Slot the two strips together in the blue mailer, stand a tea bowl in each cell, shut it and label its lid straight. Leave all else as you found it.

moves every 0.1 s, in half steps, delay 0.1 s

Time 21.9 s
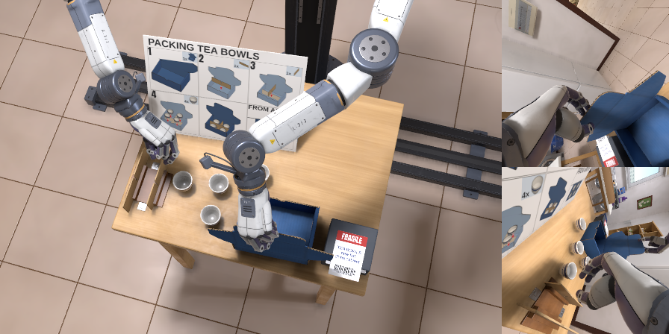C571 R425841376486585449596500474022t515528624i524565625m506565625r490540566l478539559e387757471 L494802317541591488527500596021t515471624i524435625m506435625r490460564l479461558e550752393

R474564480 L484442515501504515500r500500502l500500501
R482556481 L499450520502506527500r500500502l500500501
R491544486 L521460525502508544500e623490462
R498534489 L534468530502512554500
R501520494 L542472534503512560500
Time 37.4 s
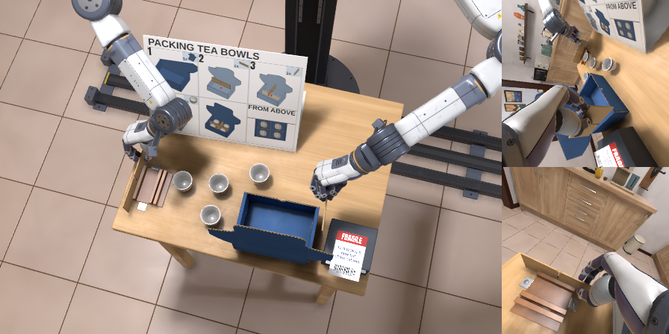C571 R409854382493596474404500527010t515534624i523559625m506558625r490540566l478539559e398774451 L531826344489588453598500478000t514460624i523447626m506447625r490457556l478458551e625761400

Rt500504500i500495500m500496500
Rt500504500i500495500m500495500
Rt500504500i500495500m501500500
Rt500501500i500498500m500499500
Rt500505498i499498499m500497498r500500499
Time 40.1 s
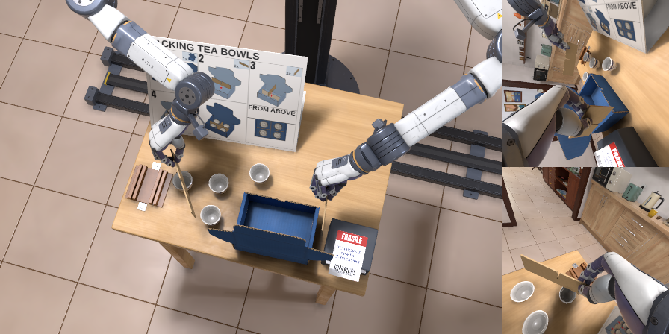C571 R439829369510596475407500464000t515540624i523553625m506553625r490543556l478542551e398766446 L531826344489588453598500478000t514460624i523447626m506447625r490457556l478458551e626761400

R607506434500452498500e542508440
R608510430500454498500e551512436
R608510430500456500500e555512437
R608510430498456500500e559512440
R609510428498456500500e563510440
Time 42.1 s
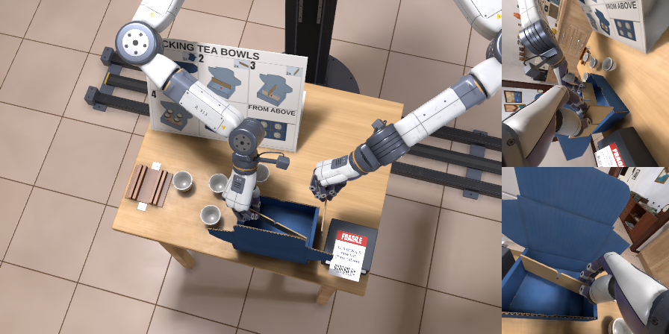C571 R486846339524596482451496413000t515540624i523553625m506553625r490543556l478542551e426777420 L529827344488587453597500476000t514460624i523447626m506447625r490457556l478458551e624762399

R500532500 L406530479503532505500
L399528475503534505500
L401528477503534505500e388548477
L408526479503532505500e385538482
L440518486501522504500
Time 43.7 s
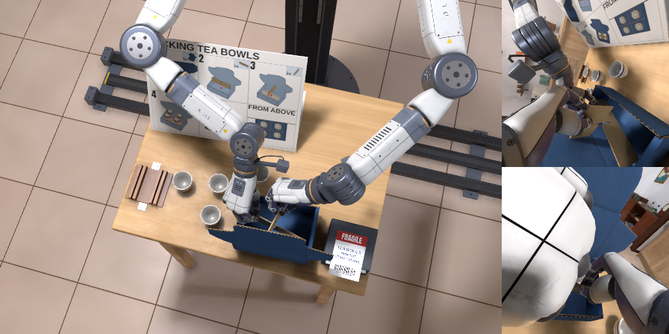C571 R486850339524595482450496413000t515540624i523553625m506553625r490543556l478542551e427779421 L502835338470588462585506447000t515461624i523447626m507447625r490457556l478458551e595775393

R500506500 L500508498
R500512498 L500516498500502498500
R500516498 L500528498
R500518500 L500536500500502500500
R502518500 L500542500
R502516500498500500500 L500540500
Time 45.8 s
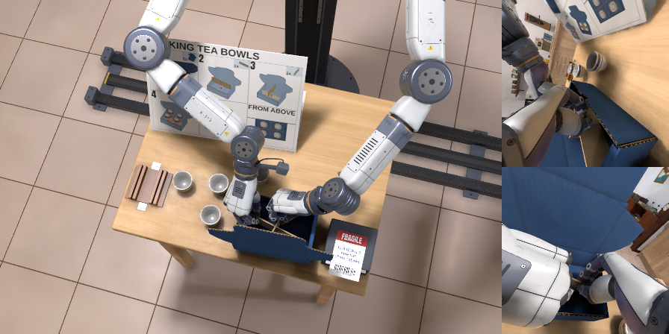C571 R486855339524595481450495413000t516540624i524553625m507553625r490543556l478542551e428782421 L502857337470588463584506446000t515460624i523447626m507447625r490457556l478458551e585786397

hold
R502500500
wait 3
Lt500494498i500502499m499503498
L500502500t500501500i500501500m500501500
Lt500502500i500498500m500498500
Lt500504500i500496500m500496500
Lt500507500i500491500m500491500r500501502l500501501
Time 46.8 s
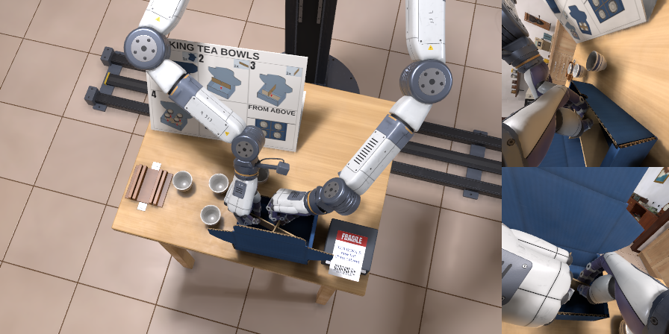C571 R486855339524595481450495413000t516540624i524553625m507553625r490543556l478542551e428782421 L502857337470588463584506446002t515463624i524446626m507446625r490457556l478458551e585786397

Li500493500m500492500r500503503l501502505
Lt500503500m500495500r500501505l500501503
Li500499500r500501503l501501506
L500488500r500499505
L500466500r500501505l501501504
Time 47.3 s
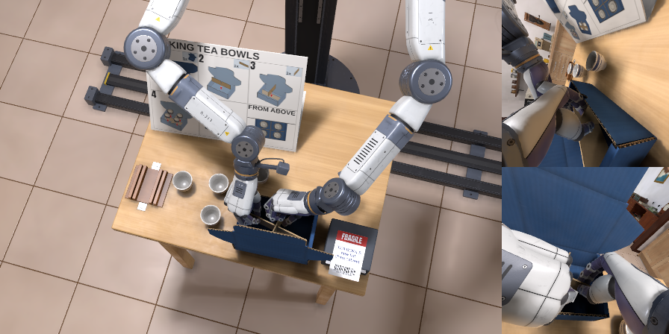C571 R486855339524595481450495413000t516540624i524553625m507553625r490543556l478542551e428782421 L502857337470588463584506446015t515468624i524438626m507438625r490459561l478460556e585787397

L508444500r500501505
L522432503r500500502
L539422507r500500501
L551418510e577452493
L545432508
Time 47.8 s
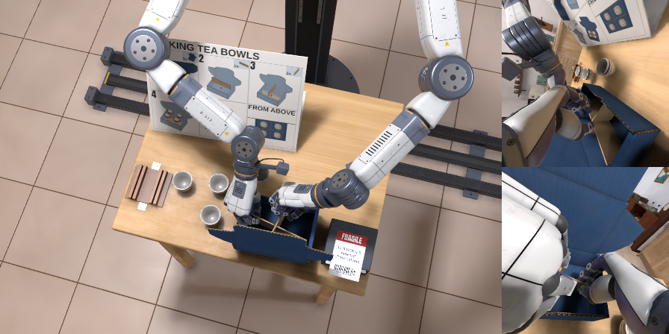C571 R486855339524595481450495413000t516540624i524553625m507553625r490543556l478542551e428782421 L507842338470588462584506446015t515468624i524438626m507438625r490460566l479461559e595781395

L526462504
R500500500
L498498500
hold
hold
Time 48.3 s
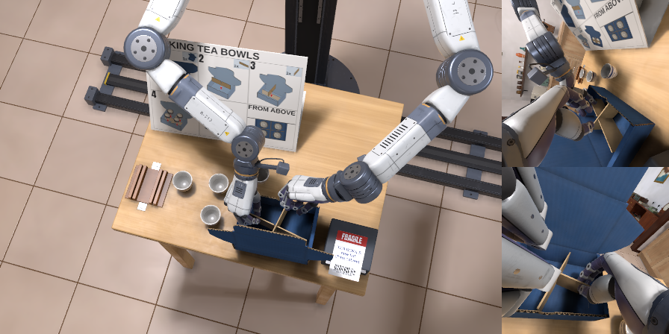C571 R486855339524595481450495413000t516540624i524553625m507553625r490543556l478542551e428782421 L512836339470588463584506446015t515468624i524438626m507438625r490460566l479461559e603775395

Rt501508497i498495498m499495498 Lt500504500i500496500m500496500
Rt500503499i499498499m500498499
Rt500499500i500501500m500501500
Rt500497500i501503500m500504500
Rt500495500i501505500m500506500
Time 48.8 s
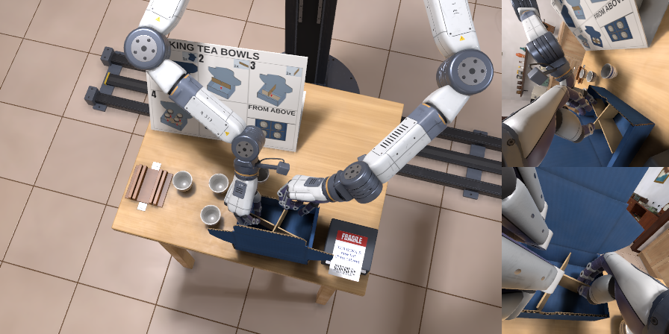C571 R486855339524595481450495413001t515538624i524554625m507554625r490543556l478542551e428782421 L512835339470588463584506446023t515472624i524434626m507434625r490460566l479461559e603775395

Rt500493500i500507500m500508500r500500503l500498504
Rt500496500m500505500r500499504l500499503
Rr500498507l501498506
R500496500r500499504l501500503 L506498499
R500478500r500501503l500500503 L538478505
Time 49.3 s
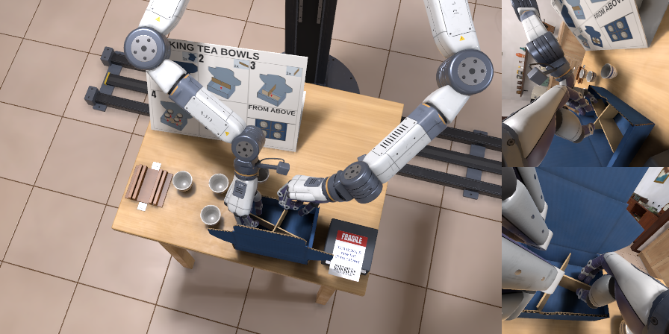C571 R486855339524595481450495413014t515532624i524561625m507562625r490541561l478540556e428782421 L512836339470588463584506446023t515472624i524434626m507434625r490460566l479461559e603775395

R500452500r500500502l500500502e484472496 L574456509
R501424504r500500502e477458495 L598440510
R504408511502498500500e472450496 L604438513
R496418520503490507500r500500501l501500501 L604438511
R486440524503478513500r500499501 L594442511e575462531
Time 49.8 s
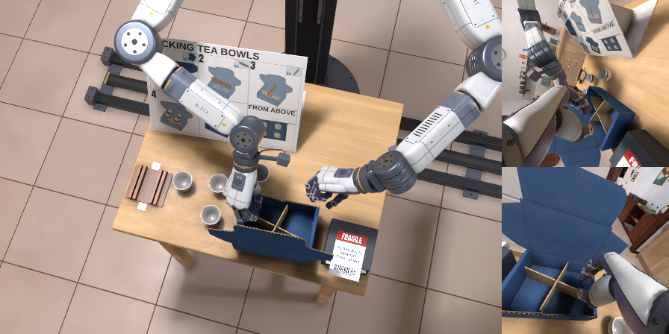C571 R487840340524595481451495413015t515532624i524561625m507562625r490541564l478540558e424775420 L531824341470587462584506446023t515472624i524434626m507434625r490460566l479461559e618770399

R475474529503466523500 L562462506e547474521
R470498534502458527500r500499501 L526482504
R465516537503454531500
R463518537503452531500
R463518537505452532500
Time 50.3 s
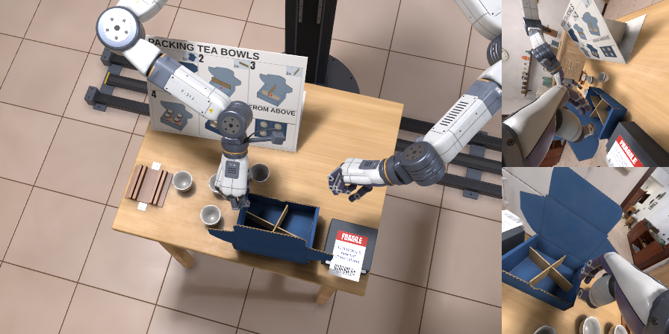C571 R479837349506599489485490402015t515532624i524561625m507562625r490540566l479540559e415766425 L541818343470588462584506446023t515472624i524434626m507434625r490460566l479461559e629765403

R464516539503452531500e471472520
R466516540503452531500e473470519
R466518540503452531500e476468517
R464518539505452532500
R464518539505452532500
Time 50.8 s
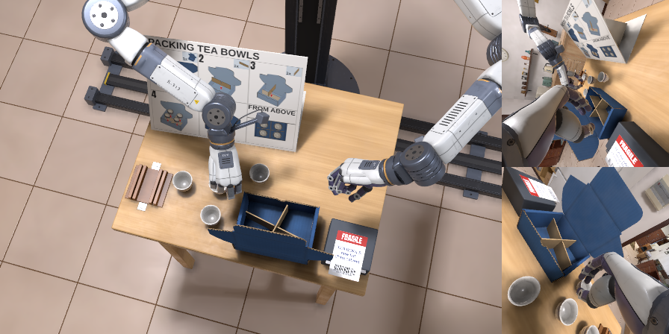C571 R471841357486598489522493403015t515532624i524561625m507562625r490540566l479540559e409761429 L541818343470588462584506446023t515472624i524434626m507434625r490460566l479461559e629765403

R464518541505454532500
R464518541503454531500
R464518541503452531500
R467518538503454531500e487474511
R476512525503470521500e495478503
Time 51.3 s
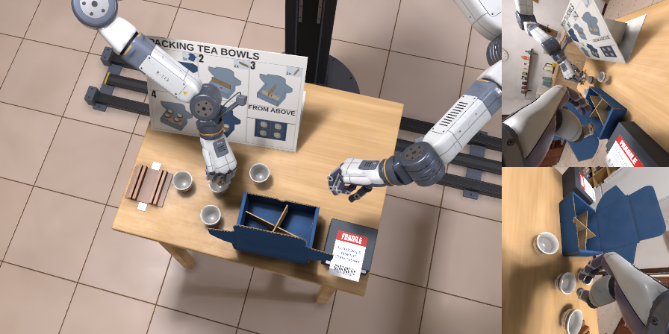C571 R460845367464591481561508421015t515532624i524561625m507562625r490540566l479540559e404754433 L541818343470588463584506446023t515472624i524434626m507434625r490460566l479461559e629765403

hold
hold
R502500500500500500500
hold
hold
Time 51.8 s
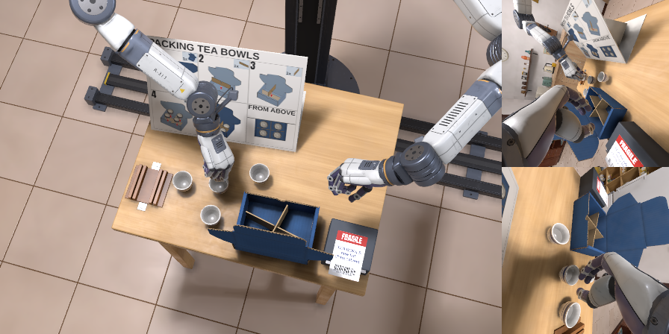C571 R459846368461590480565511425015t515532624i524561625m507562625r490540566l479540559e404753433 L541818343470588463584506446023t515472624i524434626m507434625r490460566l479461559e629766403

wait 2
L496500499502498500500
L490500498504494501500e494508499
L480498498508488502500e488518497
L474496496512482503500e486526499
L466494494514474503500e484532500
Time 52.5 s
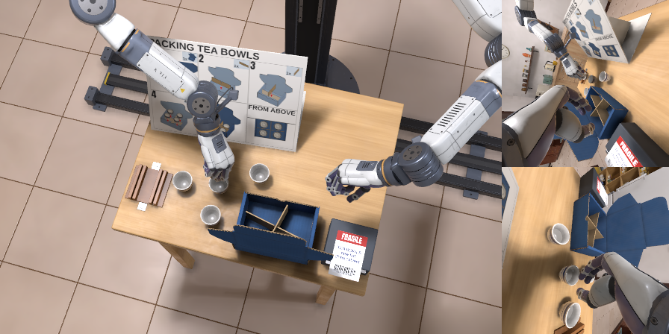C571 R459845368461590480565511425015t515532624i524561625m507562625r490540566l479540559e404753433 L539818342471588464586508450023t515472624i524434626m507434625r490460566l479461559e628767403

L463492494517468506500e481538502
L457488492519464508500e477544503
L458486488522458513500e474548504
L456482486525454516500e473554508
L461480481528448521500e473558512
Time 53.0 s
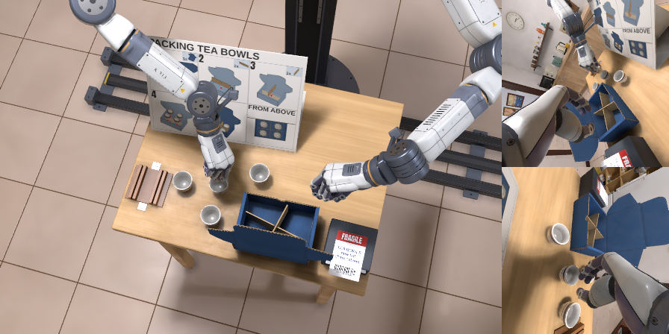C571 R459846368461590480565511425015t515532624i524561625m507562625r490540566l479540559e404753433 L530816341475592470595518475023t515472624i524434626m507434625r490460566l479461559e622776403

L466478478532446524500e470562516
L475476474533442528500e471562520
L484476470534440532500e472562524
L496478464535438535500e473560529
L504482464535440537500e473558531
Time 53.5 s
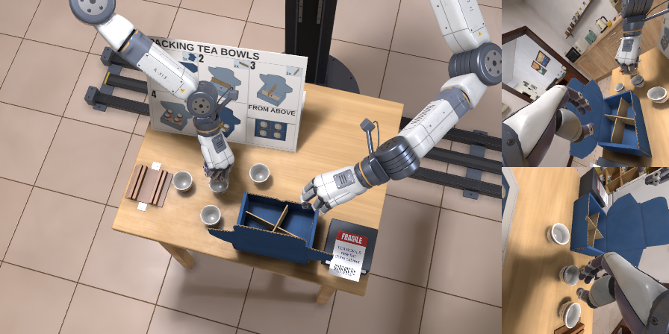C571 R459846368461590480565511425015t515532624i524561625m507562625r490540566l479540559e404753433 L523811335467592481589537525023t515472624i524434626m507434625r490460566l479461559e616790407

L514484464533444536500e474554531
L522488466531448536500e476550532
L528492465529452533500e479544530
L529496470526456530500e481538529
L530498474520464527500e484532525
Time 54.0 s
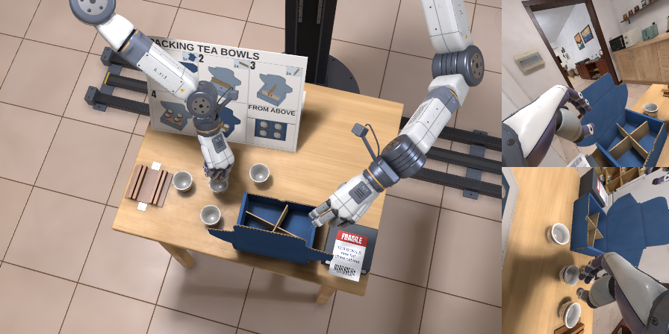C571 R459846368461590480565511425015t515532624i524561625m507562625r490540566l479540559e404753433 L526807327448584486554545571023t515472624i524434626m507434625r490460566l479461559e610802414

L527500481516472522500
L522502486511480515500
L512500492506488508500
L503500497503494503500
hold
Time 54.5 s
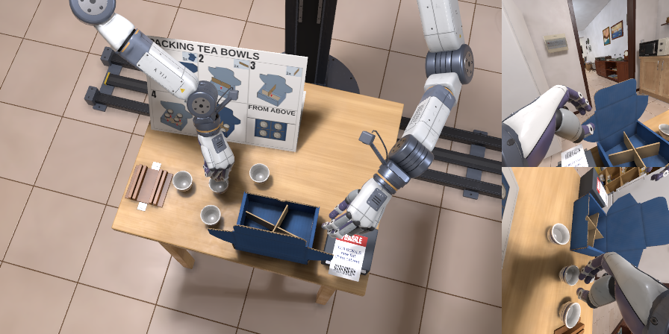C571 R459846368461590480565511425015t515532624i524561625m507562625r490540566l479540559e404753433 L531806323438577484530542585023t515472624i524434626m507434625r490460566l479461559e607808418

hold
hold
R498522500t500498500i500502500m500502500
R497542497
R497554497
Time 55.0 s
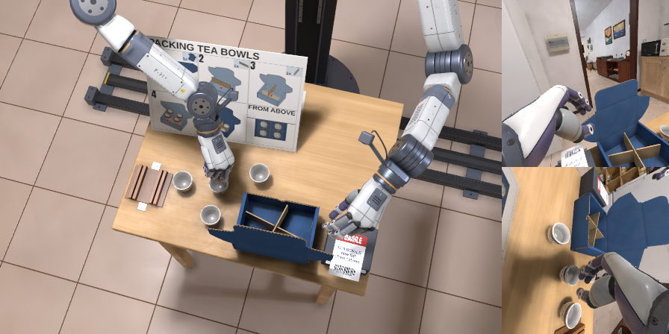C571 R459848368461590480565511425016t515531624i524562625m507563625r490540566l479540559e404753433 L531806323438577484529542586023t515472624i524434626m507434625r490460566l479461559e607808418

R497550497
R498546500
R500540500 L502500500
R500524500
hold
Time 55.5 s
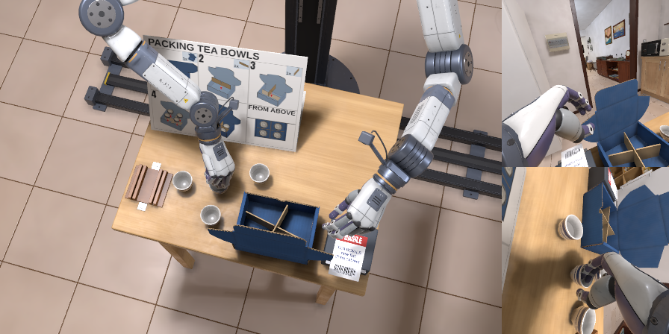C571 R458859368461590480565511425018t515530624i524563625m507564625r490540566l479540559e406761432 L531806323438577484529542586023t515472624i524434626m507434625r490460566l479461559e607808418

hold
hold
Rt500504500i500496500m500495500
hold
Ri500496500m500495500
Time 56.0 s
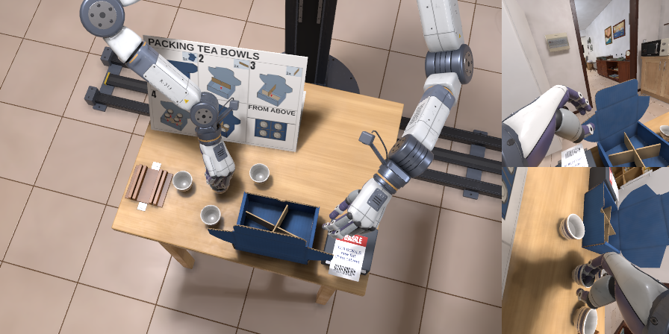C571 R458859368461590480565511425015t515532624i524561625m507561625r490540566l479540559e406762432 L531806323438577484529542586023t515472624i524434626m507434625r490460566l479461559e607808418

Rt500503500i499495500m499495500
Rt500503500m499495500
Rt500503500i500495500m500495500
Rt500499500i500495500m500500499
Ri500495500m500501499
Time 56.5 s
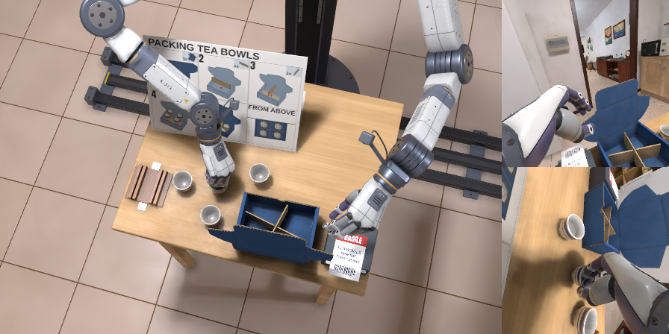C571 R458859368461590480565511425006t515535624i524555626m506556626r490540566l479540559e406762432 L531806323438577484529542586023t515472624i524434626m507434625r490460566l479461559e607808418

Rt500505499i499498499m500496499
Rt501515496i499496498m500492498r500500498l500500499
Rt502523492i498494496m499489495r500500497l500500497
Rt503522491i498491496
Rt503522492i498490496m499490495r500500497
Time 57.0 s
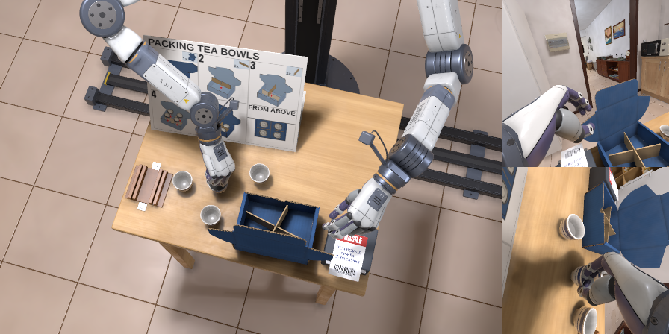C571 R459859368461590480565511425002t515537624i523553625m507553625r490540564l479540557e406762432 L531806323438577484529542586023t515472624i524434626m507434625r490460566l479461559e607808418

Rt503521492r500500497l501501498
Rl501501498
Rr500500497l501501498
Rl500500498
Rr500501497l500500498
R501490496
R504468493l500501498e499474494
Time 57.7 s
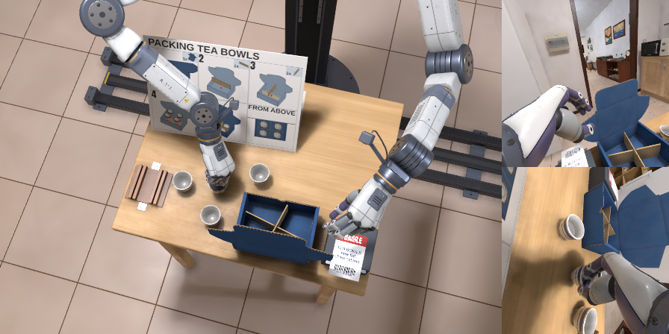C571 R458859368461590480565511425001t515537624i524553625m508553625r490540559l479541553e406762432 L531806323438577484529542586023t515472624i524434626m507434625r490460566l479461559e607808418

R513442478e503458486
R528426459m498490495r500501499e514446473
R541418444e527444461
R545416436e537440455
R546424433t504519492r499501499
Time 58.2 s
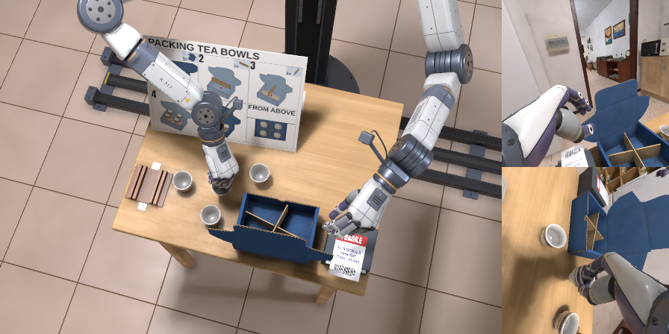C571 R464844360461590480565511425000t515538624i524554625m508553625r490542557l478542551e410750426 L531806323438577484529542586023t515472624i524434626m507434625r490460566l479461559e607808418

R547436429
R552458424
R555484420
R561508413
R564522410e590522447
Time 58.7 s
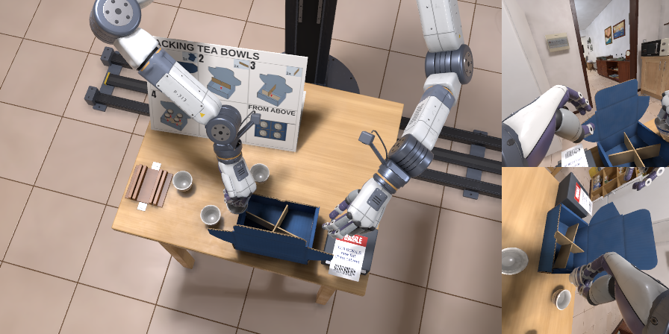C571 R474833345461590480565511425000t515538624i524554625m508553625r490542556l478542551e421745417 L531806323438577484529542586023t515472624i524434626m507434625r490460566l479461559e607808418

R551522428e580522457
R530514460
Rt504519493m498489494r500501500
hold
hold
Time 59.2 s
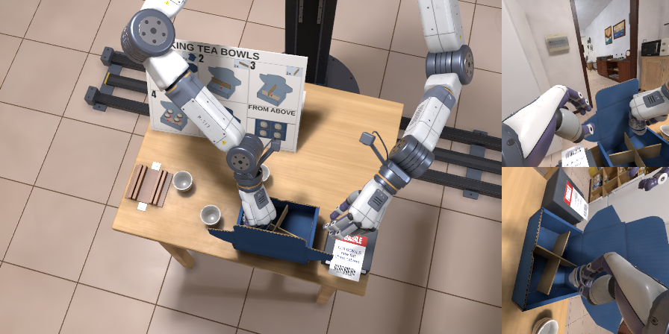C571 R484837331461590480565512425000t515538624i524554625m508553625r490543556l478542551e436749408 L532806322438577484529542586023t515472624i524434626m507434625r490460566l479461559e607808418

hold
hold
R500502498
hold
hold
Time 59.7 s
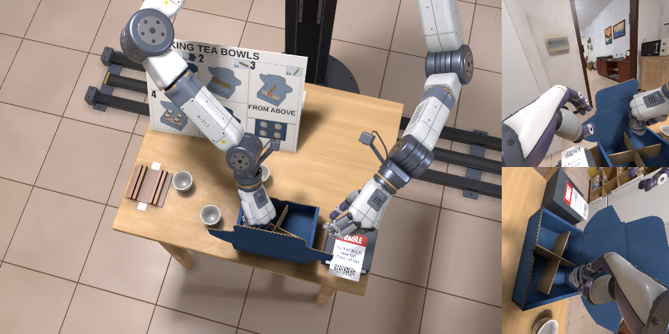C571 R484837331461590480565511425000t516538624i524554625m508553625r490543556l478542551e436749408 L532806322438577484529542586023t515472624i524434626m507434625r490460566l479461559e607808418

hold
hold
R502526500
R502554500
R502572502500498500500
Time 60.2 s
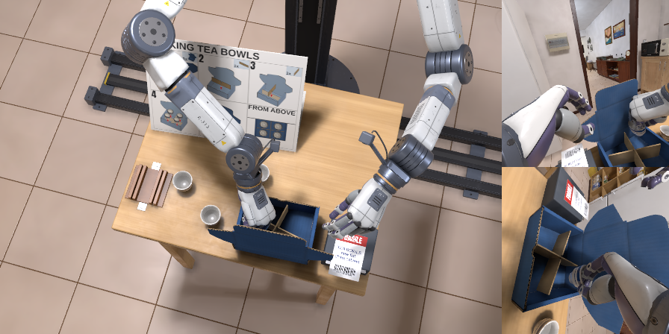C571 R484840331461590480565511425000t516538624i524554625m508553625r490543556l478542551e436750408 L531806323438577484529542586023t515472624i524434626m507434625r490460566l479461559e607808418

R498568500
R500560502t505519493m497488494
R500552502e517534498
R502542502e515526499
R500536500t505520492m499490495e512520501
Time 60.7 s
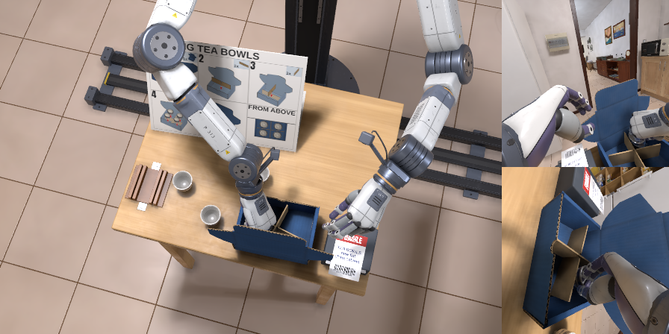C571 R484855331461590480566511425001t516537624i524554625m505552625r490543556l478542551e439761408 L531806323438577484529542586023t515472624i524434626m507434625r490460566l479461559e607808418

R500522500
R500510500t504521492m500492496
hold
hold
hold
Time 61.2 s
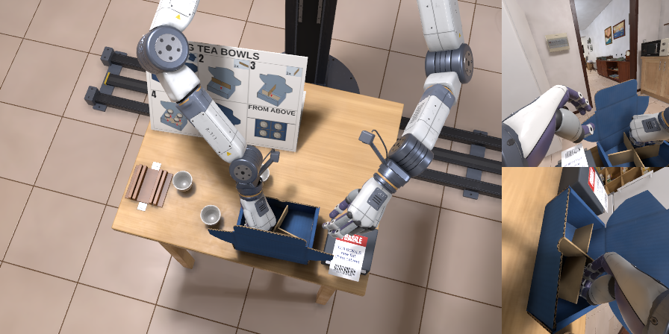C571 R484858331461590479566511425001t517536625i523553625m505550624r490543556l478542551e441763408 L531806323438577484529542586023t515472624i524434626m507434625r490460566l479461559e607808418

R500502498500500500500t502522491i498491496m500494496
hold
hold
hold
Rt501519493i499492497
Rt501509498i499496499m500497499
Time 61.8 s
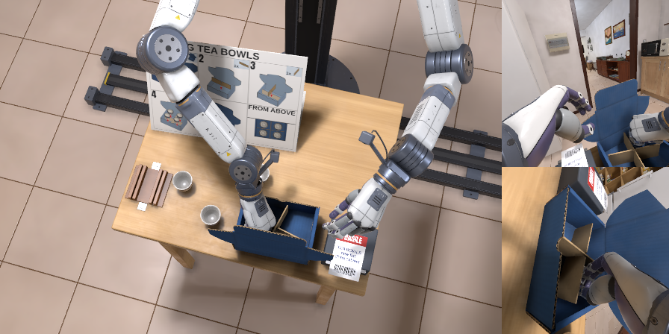C571 R484858331461590479565510425001t517537624i523553625m506551624r490543556l478542551e441763408 L531806323438577484529542586023t515472624i524434626m507434625r490460566l479461559e607808418

Rt500499500i500501500m500501500
Rt500498500i500503500m500503500
Rt500496500i500504500m500504500
hold
Rt500499500m500502500
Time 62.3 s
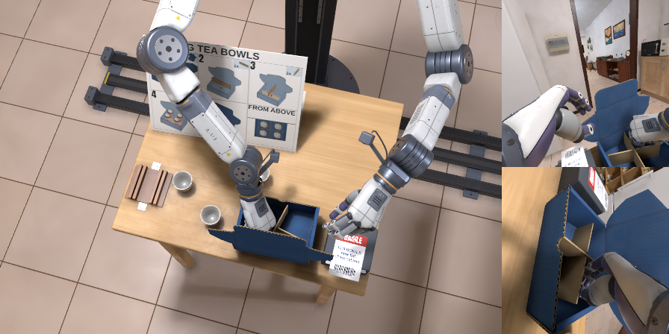C571 R484858331461590479566511425006t516534625i523556625m506554624r490543556l478542551e441764408 L531806323438577484529542586023t515472624i524434626m507434625r490460566l479461559e607808418

hold
R500498500
R500484500
R500464502t500501500
R499434506
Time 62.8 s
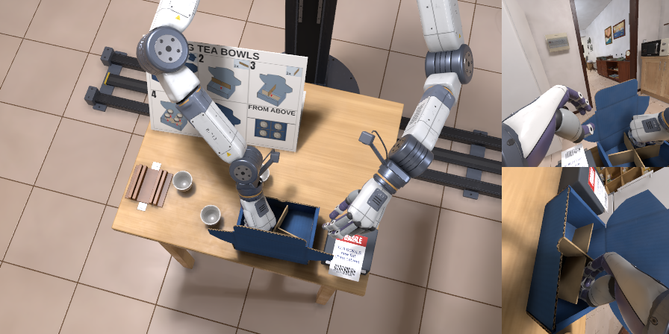C571 R484857331461590479566511425009t516532625i523558625m506556624r490543556l478542551e441763408 L531806323438577484529542586023t515472624i524434626m507434625r490460566l479461559e607808418

R496414518i500502500m500502501r500499501l500499501
R476424535498496498500t499500500m500503501r500500503l501498503e437440523
R446454556497492497500t499500500m500504501r500499504l500498505e417458539
R418486572495490495500r500499503e398480559
R406502579493488494500r500497504
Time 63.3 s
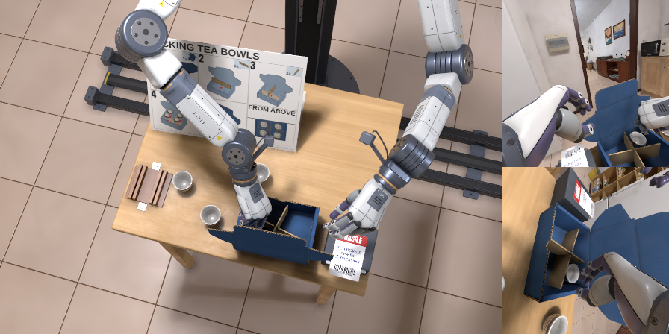C571 R478842338463590476568508427011t516533625i523560625m506559625r490542560l478539555e424751415 L532806323438576484529542586023t515472624i524434626m507434625r490460566l479461559e607808418

R403508583491484494500r500498504l501500502
R401510582489480493500
R402510578488478491500r500500502l501500502
R398512577486476491500r500500502l500500502
R410516564482472488500
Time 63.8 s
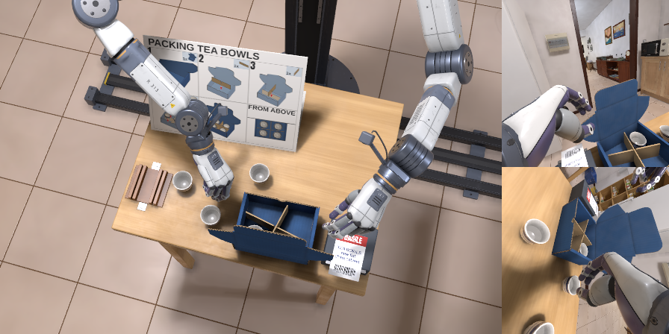C571 R458843355472589465577499436012t515533625i523560626m506560625r490540564l479539558e403753434 L531806323438577484529542586023t515472624i524434626m507434625r490460566l479461559e607808418

R424518544480468487500
R450514523484474490500
R475508509491486494500
hold
hold
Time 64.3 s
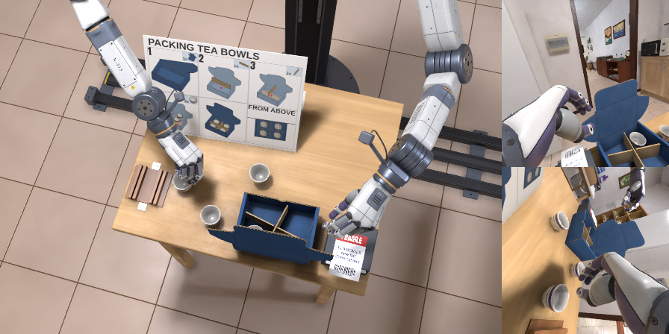C571 R443846364488585449588486454012t515533625i523560626m506560625r490540566l478539559e392758454 L531806323438577484529542586023t515472624i524434626m507434625r490460566l479461559e607808418

L500500500
hold
hold
R500500500
hold
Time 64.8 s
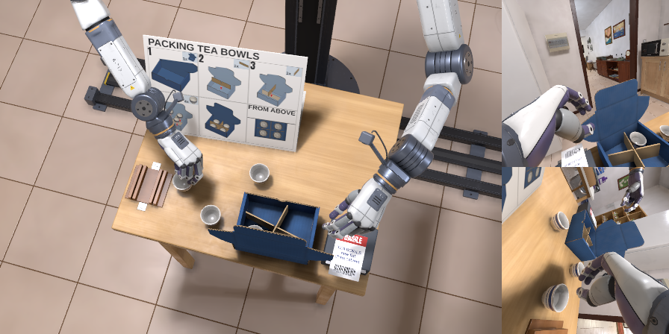C571 R443846364488585449588485454012t515533625i523560626m506560625r490540566l478539559e392759454 L531806323438577484529542586023t515472624i524434626m507434625r490460566l479461559e607808418

R500498502
hold
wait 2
R498522500t500497500i501504500m500504500
R498542500
R498554502
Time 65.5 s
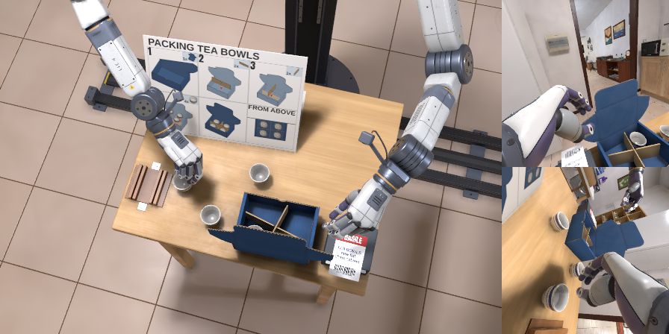C571 R443846364488585449588485454013t515533625i523560625m506561625r490540566l478539559e392759454 L531806323438577484529542586023t515472624i524434626m507434625r490460566l479461559e607808418

R498548500i500501500
R498544502
R500538500
R500524500
R500510500
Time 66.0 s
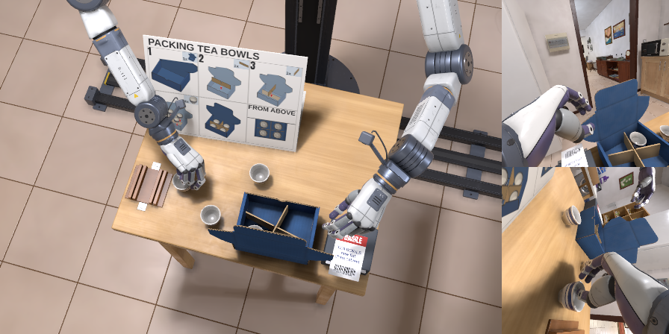C571 R442858364488585449588485454019t515530625i524563625m506564625r490540566l478539559e395769455 L531806323438577484529542586023t515472624i524434626m507434625r490460566l479461559e607808418

hold
hold
Rt500506500i500495500m500495500
hold
Rt500506500i500494500m500495500
Rt500505500i500494500m500495500
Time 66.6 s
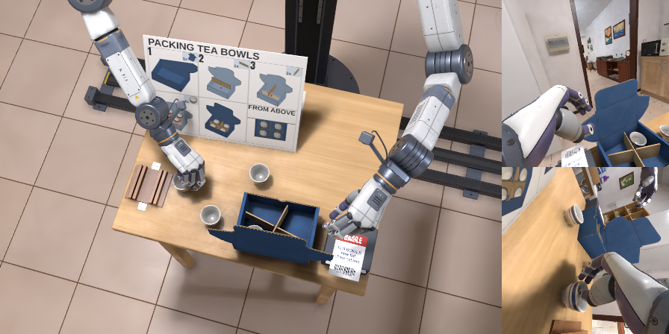C571 R442859364488585449588485454010t515535625i524559626m506560625r490540566l478539559e395770455 L531806323438577484529542586023t515472624i524434626m507434625r490460566l479461559e607808418

Rt500505500i500494500m500495500
Rt500505500i500494500m500495500
Rt500505500i500495500m500495500
Rt500506498i499497499m500498499
Rt501514494i498494497m500495496r500501498l501500498
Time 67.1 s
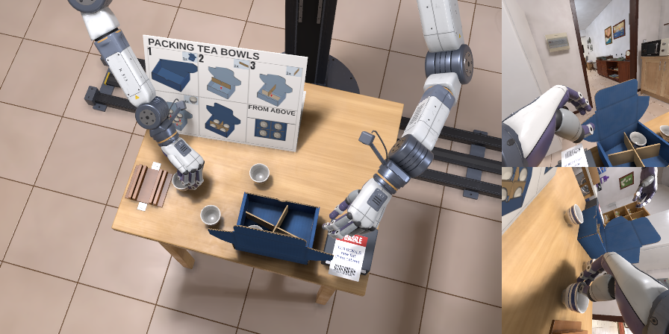C571 R442859364488585449588485454000t515539625i524553626m506555626r490540566l478539559e395770455 L531806323438577484529542586023t515472624i524434626m507434625r490460566l479461559e607808418

Rt502521490i497491495m500491494r500500497
Rt502521490i497490495r500500497l501501497
Rt502520491m499490495r500500497
R505488497r500500497l501500498
R512466492r500500497l500500498
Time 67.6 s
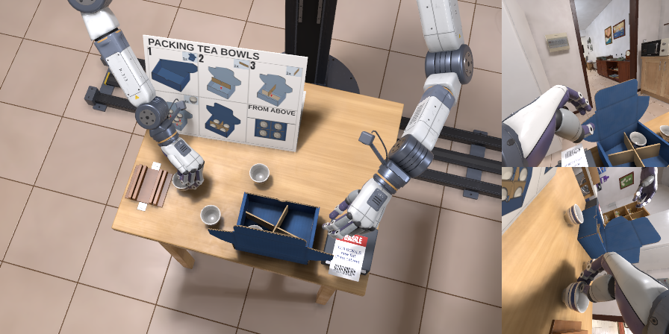C571 R442859364488585449588485454000t515542624i523552625m507554625r490540562l479540556e395770455 L531806323438577484529542586023t515472624i524434626m507434625r490460566l479461559e607808418

R535446481r500500497l500500498
R564440463
R589442451r500501498l500501498
R599444443
R599446444
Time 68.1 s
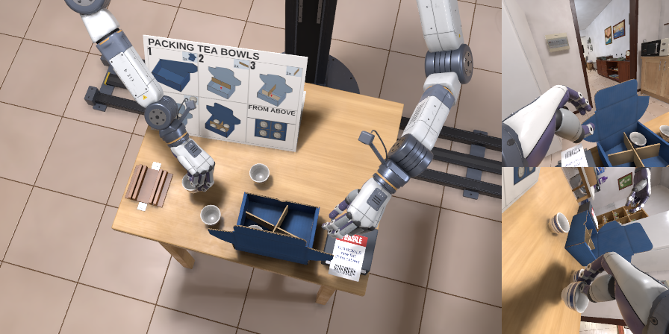C571 R453848358488585449588485454000t515542624i523553625m506554625r490540559l479540553e397764447 L531806323438577484529542586023t515472624i524434626m507434625r490460566l479461559e607808418

R599446444r500501498l500501498
R597446444e555464420
R597448442
R598456438t503519492r499502499
R597474432
